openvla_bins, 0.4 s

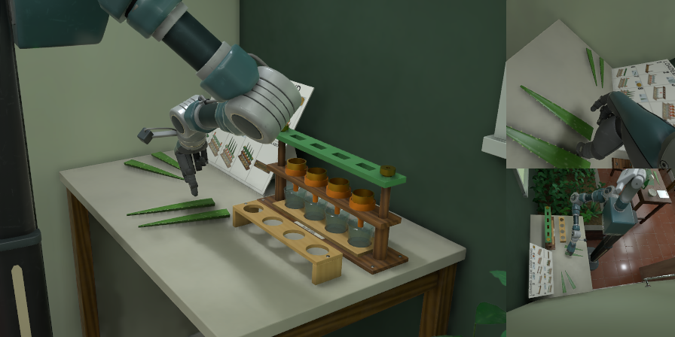R -148 37 1402, 13 91 39, -30 -33 89, 44, tips 15 8 124, 15 90 125, 6 43 74, -10 40 66, -21 39 59. Base. Camera 595, 1 -94 -35

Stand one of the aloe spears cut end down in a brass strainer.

127 137 109 144 145 80 59 128 134 128 128 116 128 128 128 128 128 128 128 128 128 128 128 128 128
